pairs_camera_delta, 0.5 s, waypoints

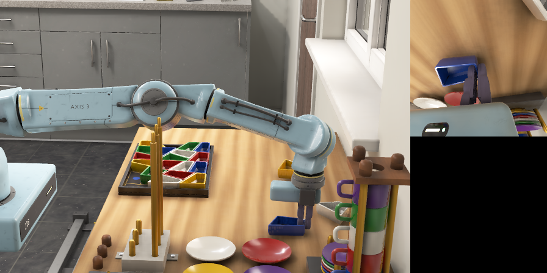R 215 185 1468, -2 94 33, 99 6 -13, 4. Base. Camera 678, 1 -95 -33

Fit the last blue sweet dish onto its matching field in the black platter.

position x=-6 y=-41 z=-11 rotation rx=+0.0 ry=-3.8 rz=-1.4 grip=-4
